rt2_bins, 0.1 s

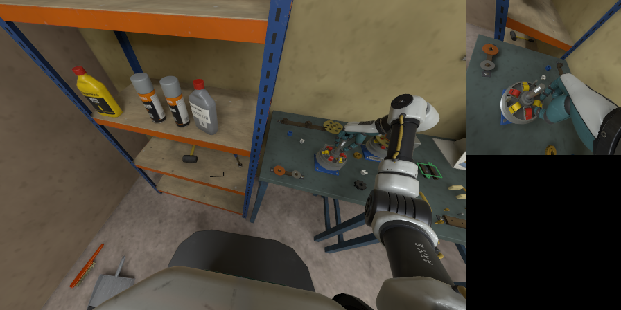R 573 -376 109, -6 4 -100, 62 78 -1, 10, tips 17 30 124, 16 64 126, 7 45 63, -10 43 56, -22 42 51. Base. Head 9 51. Camera 82 7 604, 60 10 -79, 15 -99 -1

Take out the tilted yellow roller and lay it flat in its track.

0 128 128 129 128 128 128 227 128 128 128 128 128 128 128 128 128 128 128 128 128 128 128 128 128 128 128 128
